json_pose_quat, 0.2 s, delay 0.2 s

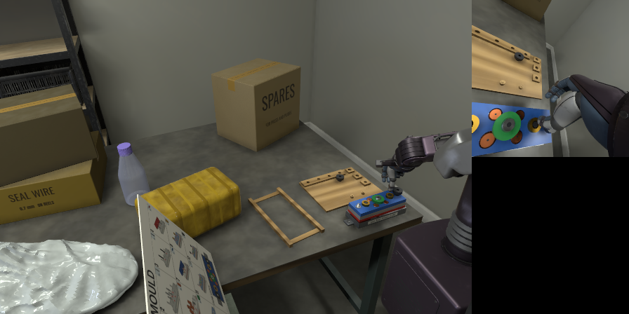R 501 -196 86, 0 0 -100, 93 -35 0, 36, tips 12 15 104, 20 63 106, 6 64 106, -8 34 55, -18 33 50. Base. Camera -256 406 741, 84 -14 -52, -20 -98 -7
{"arm": {"position": [0.501, -0.196, 0.086], "rotation": [0.002, -0.823, -0.568, -0.001], "gripper": 0.036, "thumb": [0.012, 0.015, 0.104], "index": [0.020, 0.063, 0.106], "middle": [0.006, 0.064, 0.106], "ring": [-0.008, 0.034, 0.055], "little": [-0.018, 0.033, 0.050]}, "base": [0.000, 0.000, 0.000]}

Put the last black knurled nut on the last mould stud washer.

{"arm": {"position": [0.563, -0.164, 0.073], "rotation": [0.002, -0.902, -0.431, 0.001], "middle": [0.006, 0.063, 0.106], "little": [-0.018, 0.033, 0.051]}}
